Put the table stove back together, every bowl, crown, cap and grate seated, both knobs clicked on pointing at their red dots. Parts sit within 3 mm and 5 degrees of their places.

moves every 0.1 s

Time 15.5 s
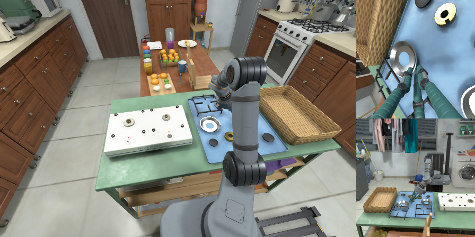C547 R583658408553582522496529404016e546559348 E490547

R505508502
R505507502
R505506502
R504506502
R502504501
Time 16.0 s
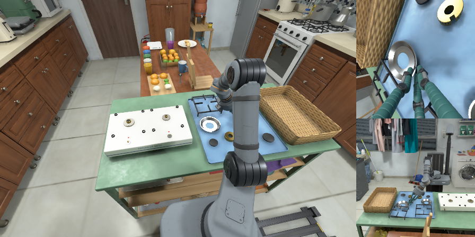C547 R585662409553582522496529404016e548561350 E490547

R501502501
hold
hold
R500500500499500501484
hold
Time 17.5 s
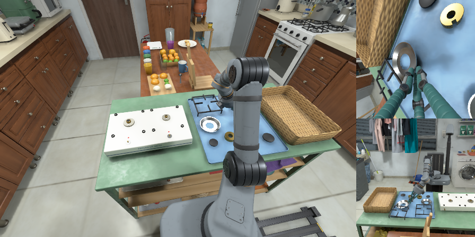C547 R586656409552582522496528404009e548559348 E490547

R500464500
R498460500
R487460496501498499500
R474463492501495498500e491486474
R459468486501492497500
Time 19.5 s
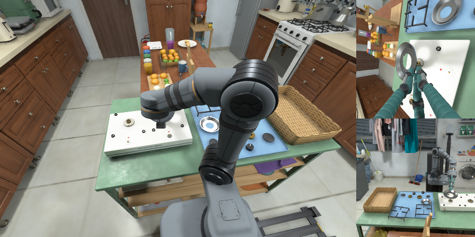C547 R479626375499575566588533465009e529544306 E490547

R436507478502478501500
R437508478503478501500
R438510479503481501500
R442512480502484501500
R450514482502488501500
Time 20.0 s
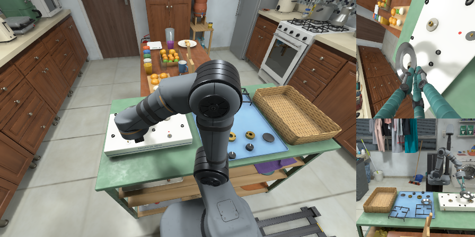C547 R447632364475572565594534498009e514544307 E490547

R462516486502491502500
R479515493501495502500
R493513498
R500508500
R501504500
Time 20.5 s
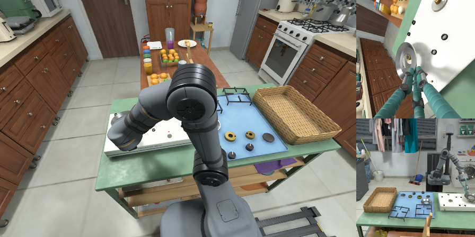C547 R439638362471571564593536504009e504546307 E490547

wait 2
R500500500
hold
R501501501
R502503507503500502500
R504505511506500505500
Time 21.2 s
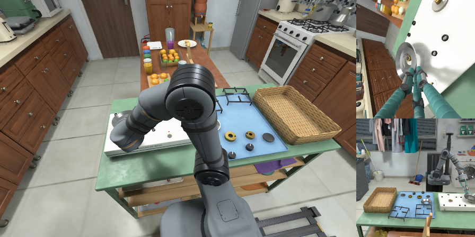C547 R439639364469568566593537505009e503547308 E490547

R504509510506500505500
R502511507504500503500
R501512503502500501500
R500512501
R500510500
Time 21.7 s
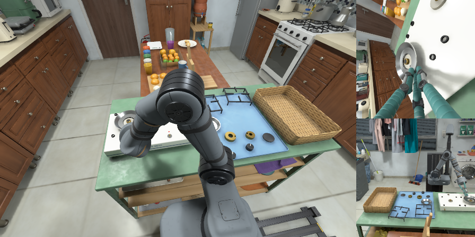C547 R440645366467563570591541507009e499550310 E490547

R500509500
R500506500
R500504500
hold
hold
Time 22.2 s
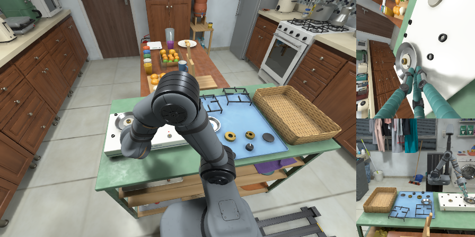C547 R440648366466563570591541507009e496551310 E490547

R501501500500500500510
R501501500500500500506
hold
R500502500
hold
hold
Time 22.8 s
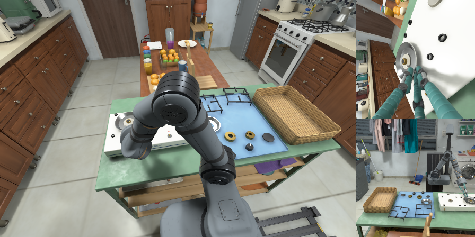C547 R440648366466563570591541507014e496551310 E490547

R502499497
R504495493
R509488487e518493493
R515482483499501499500e528492492
R529478486498503499500e542491495
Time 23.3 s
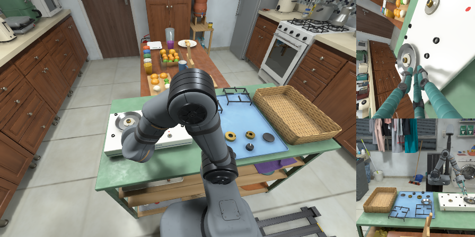C547 R445641360467564570591540506015e504548307 E490547

R543478491496506498500e551489497
R555483497495510498500e552491498
R559489500494513497500e548494499
R562494503494514497500e544496498
R562499505494515497500e540498496
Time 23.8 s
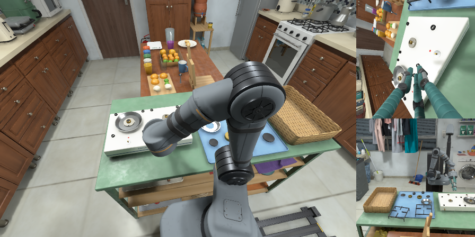C547 R475635359483571569592537484015e530545306 E490547

R563502506496516498500e535499494
R563505506497516499500e532500491
R562508506498515499500e528500490
R562511507498515499500e523500489
R560514507496515499500e520500490
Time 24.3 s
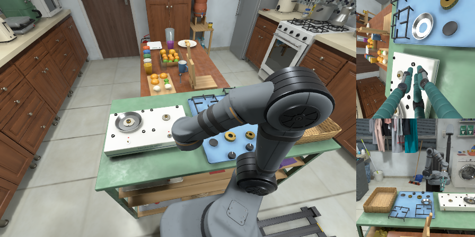C547 R508639362504574567584534457015e547544301 E490547

R559517507494515500500e517501491
R556521508494514500500e512503494
R551524509494513500500e506505498
R539524510494510501500e500507504
R525522510496507501500
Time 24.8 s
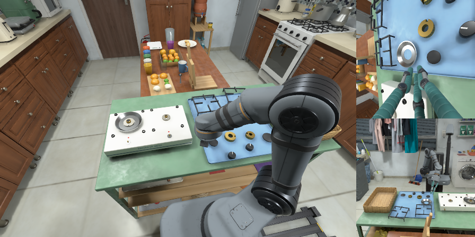C547 R534651367517581556571529436015e552547299 E490547

R513517509
R504511507499501500500
R501505504
R500502502
hold
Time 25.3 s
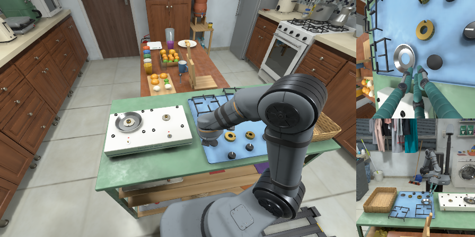C547 R536655369517582554570528435015e550548303 E490547

R500500500
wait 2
R501502502501500500500
R503504505501501500500
R503506507
R503507508
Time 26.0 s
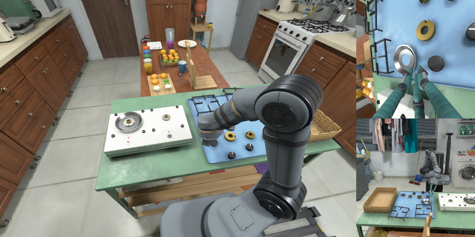C547 R537657371518582555570529434015e549550305 E490547

R502508507
R502508505
R502508505
R502507505
R501507504
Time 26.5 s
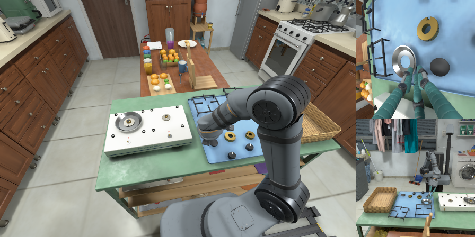C547 R539661374518582555570529434015e547552308 E490547

R501505504
R500504503
hold
R500501500
hold
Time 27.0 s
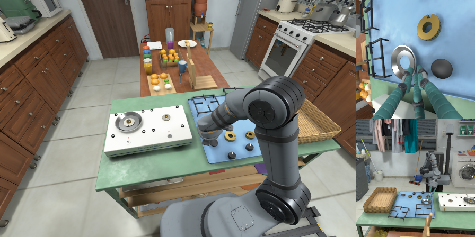C547 R539663376518582555570529434015e546553310 E490547

R500500500500500500485
hold
hold
hold
hold
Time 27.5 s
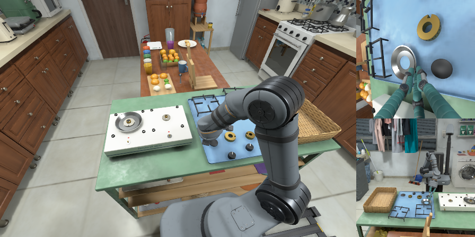C547 R539663376518582555570529434009e546553310 E490547

hold
hold
hold
hold
hold
R500496500
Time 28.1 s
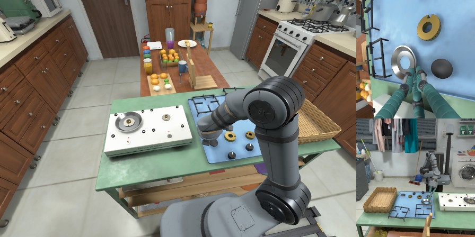C547 R539663376518582555570529434008e546553310 E490547

R500489500500499500500
R496479500501497500500
R490470501502495499500
R476463502504490499500
R462462502505485499500
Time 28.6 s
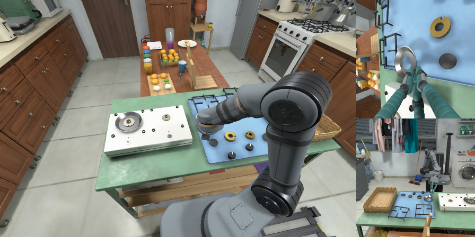C547 R532648376512579560577531444008e551548303 E490547

R451466502505482499500
R446471502504481499500
R443478502502481500500
R442483502502481501500
R444489502504481501500
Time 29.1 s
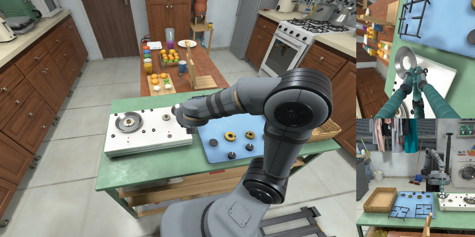C547 R502635377490576565591533476008e550545302 E490547

R448494502505481501500
R462504501505484502500
R476511501505488502500
R489513499503493502500
R497511499e497507498
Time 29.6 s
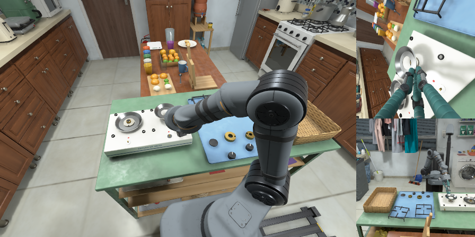C547 R487639378474570566594535499008e543548305 E490547

R501508499
R502505499
R500502500
hold
hold
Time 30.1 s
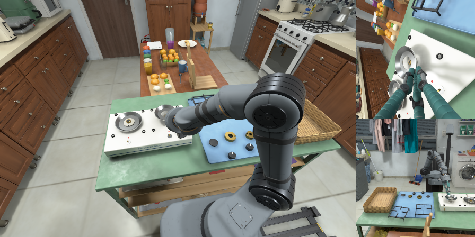C547 R487640378474570566593536499008e543549304 E490547

hold
R501504500499500500500
R502508500498500499500
R502510500
R501511500
R500511499
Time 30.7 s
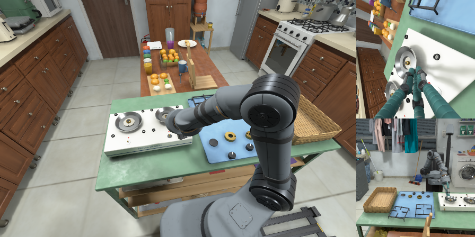C547 R488644378475572565594535498008e541550305 E490547

R500509499
R500506500
R500504500
R500502500
hold
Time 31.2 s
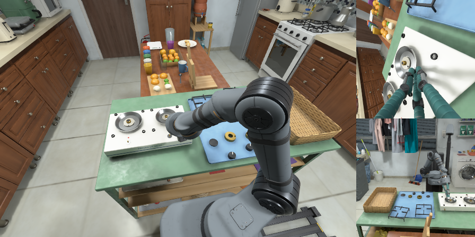C547 R488648377475572565594535498008e540552306 E490547

hold
R500500500500500500510
R500500500500500500507
hold
hold
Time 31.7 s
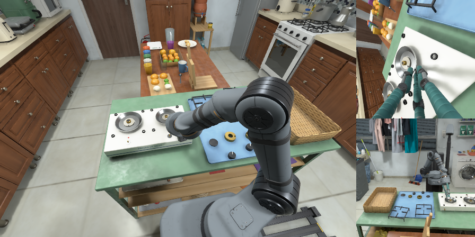C547 R488647378475572565594535498015e540552306 E490547

hold
hold
R501497497
R503492492
R507485486
R512480483499501500540
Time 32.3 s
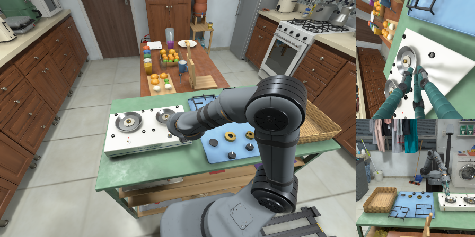C547 R490643373475572565594535498015e543549303 E490547

R524481485495505500540
R538486489491510500540
R551493495488515500540
R560498498487519501540
R564502501487522502537
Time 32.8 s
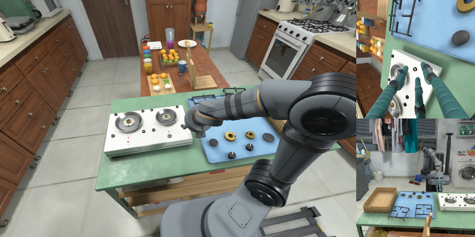C547 R514637369488582556589534469047e558544296 E490547

R565504503489524503500
R565506505493525504500
R563507506495524504500
R559508505491522503500
R555509504485521503500
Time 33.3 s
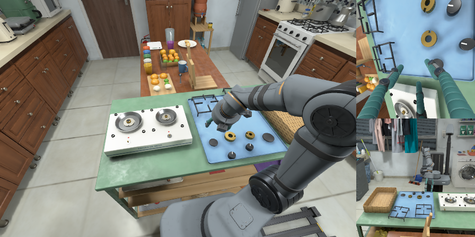C547 R547641371502590543564531430071e564544293 E490547

R553512503479521504500
R550515502476520505500
R541519501477517505500
R530521500479513504500
R516519499487508502500
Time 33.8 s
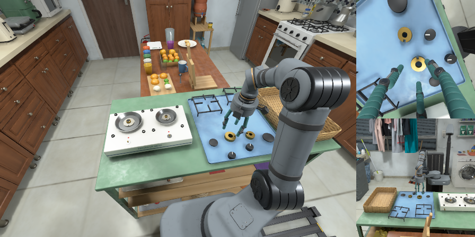C547 R569650371500600502537502407071e567549315 E490547

R506515499495504500500
R501508499499501499500
R500504500
R500502501
hold
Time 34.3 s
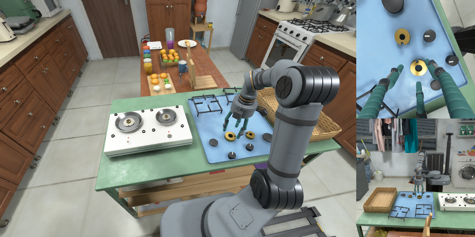C547 R570654371500600500535499406071e568552320 E490547

hold
hold
R497503497
R495507494
R496511494
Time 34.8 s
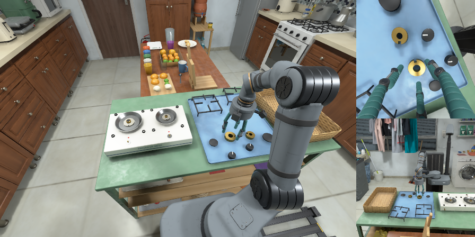C547 R568656370500600500535500406071e567551320 E490547

R498514497501500501500
R499513498
R500510499
R500508500
R500507500500500500480
